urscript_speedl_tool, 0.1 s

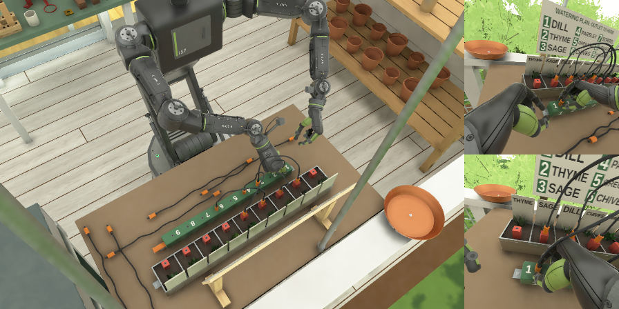R 232 1348 786, 41 90 13, 33 -1 -94, 9, tips 16 30 123, 16 63 126, 7 45 64, -10 41 57, -22 41 52. L 297 1300 885, -65 64 -40, -54 -3 84, 4, tips 15 -33 123, 16 -61 124, 7 -44 73, -10 -40 65, -21 -39 59. Base. Camera 2206, 2 85 53, 100 -3 0

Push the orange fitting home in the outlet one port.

speedl(in_tool([-0.033, -0.001, -0.038, 0.00, 0.00, 0.00]), a=5) # right
rq_move(220) # right
set_thumb([0.000, 0.000, 0.000]) # right
set_index([0.000, 0.000, 0.000]) # right
set_middle([0.000, 0.007, 0.009]) # right
set_ring([0.001, -0.005, 0.019]) # right
set_little([0.004, 0.000, 0.012]) # right
speedl(in_tool([0.000, 0.000, 0.000, 0.00, 0.00, 0.00]), a=5) # left
rq_move(223) # left
set_thumb([0.000, 0.000, 0.000]) # left
set_index([0.000, 0.000, 0.000]) # left
set_middle([0.000, 0.000, 0.000]) # left
set_ring([0.000, 0.000, 0.000]) # left
set_little([0.000, 0.000, 0.000]) # left
set_base([0.000, 0.000, 0.00])
